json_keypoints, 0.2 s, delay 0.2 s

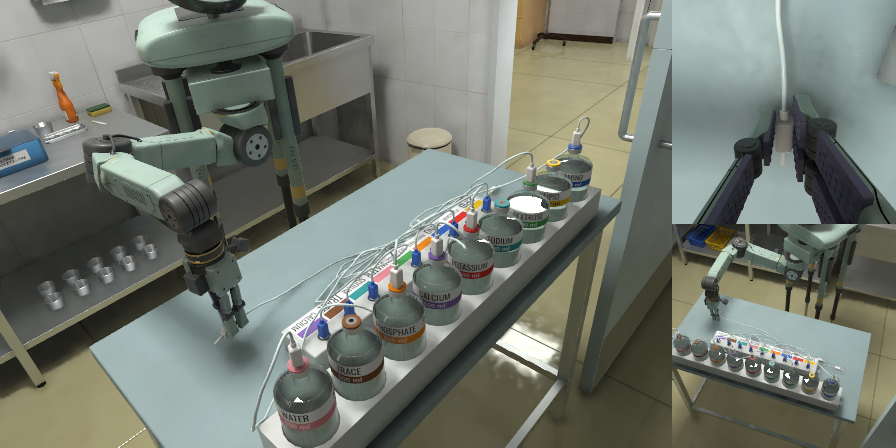R 743 -139 56, 3 5 -100, 81 59 5, 14. Base. Camera 1464 -99 666, -82 21 -53, 31 94 -12
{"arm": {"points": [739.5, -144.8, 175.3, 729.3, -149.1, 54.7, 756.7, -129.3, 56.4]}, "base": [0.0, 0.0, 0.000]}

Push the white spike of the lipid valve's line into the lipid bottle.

{"arm": {"points": [684.8, -132.8, 237.3, 674.9, -99.7, 122.0, 690.1, -87.4, 125.9]}}
